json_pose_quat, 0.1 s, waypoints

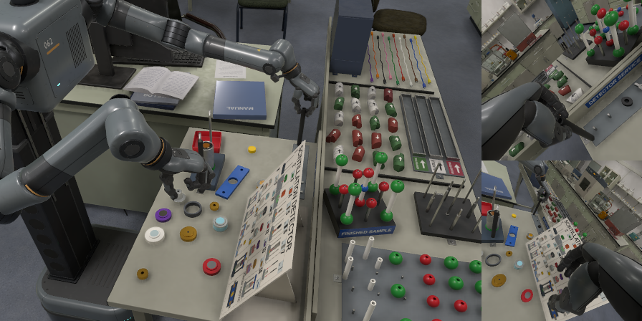R 545 -313 317, 0 -1 -100, 77 64 0, 44, tips 16 16 123, 26 77 124, 6 77 125, -13 41 66. L 780 288 156, 0 1 -100, -99 10 0, 11, tips 17 -30 124, 25 -60 125, 6 -54 125, -13 -40 66. Base. Camera 769 -923 958, -13 74 -66, 98 18 2
{"right": {"position": [0.545, -0.313, 0.317], "rotation": [0.003, 0.424, 0.906, -0.004], "gripper": 0.044, "thumb": [0.016, 0.016, 0.123], "index": [0.026, 0.077, 0.124], "middle": [0.006, 0.077, 0.125], "ring": [-0.013, 0.041, 0.066]}, "left": {"position": [0.780, 0.288, 0.156], "rotation": [0.003, -0.670, 0.743, 0.004], "gripper": 0.011, "thumb": [0.017, -0.030, 0.124], "index": [0.025, -0.060, 0.125], "middle": [0.006, -0.054, 0.125], "ring": [-0.013, -0.040, 0.066]}, "base": [0.000, 0.000, 0.000]}

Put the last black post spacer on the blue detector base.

{"right": {"position": [0.545, -0.313, 0.316], "rotation": [0.004, 0.429, 0.903, -0.002], "index": [0.027, 0.076, 0.124], "ring": [-0.013, 0.041, 0.067]}, "left": {"position": [0.781, 0.288, 0.157], "rotation": [0.004, -0.668, 0.744, 0.000], "gripper": 0.000, "thumb": [0.017, -0.037, 0.123], "index": [0.025, -0.057, 0.125], "middle": [0.006, -0.053, 0.124], "ring": [-0.013, -0.040, 0.063]}}
